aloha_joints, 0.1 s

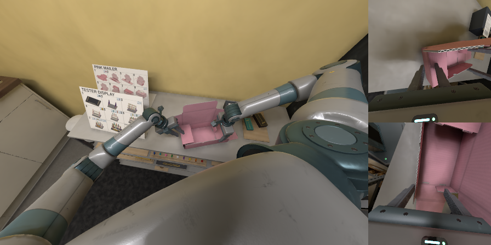R joints 66 73 -116 130 42 -60 -2, 355 -395 942, 11 -3 -99, 96 -25 12, 97. L joints 42 9 -72 94 59 -73 57, 454 -164 954, -13 -49 -87, -22 -84 50, 34. Torso joints 940. Base. Head -26 57. Camera 114 -30 1655, 49 -24 -84, -44 -90 0
[0.741, 0.157, -1.248, 1.638, 1.031, -1.277, 0.997, 0.26, 1.157, 1.280, -2.019, 2.266, 0.725, -1.046, -0.039, 0.76, 0.940, 0.000, 0.000, 0.000, -0.451, 1.001]

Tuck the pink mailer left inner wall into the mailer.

[0.745, 0.097, -1.266, 1.595, 1.003, -1.289, 1.024, 0.27, 1.164, 1.261, -2.029, 2.218, 0.809, -1.022, -0.093, 0.75, 0.939, 0.000, 0.000, 0.000, -0.451, 1.001]
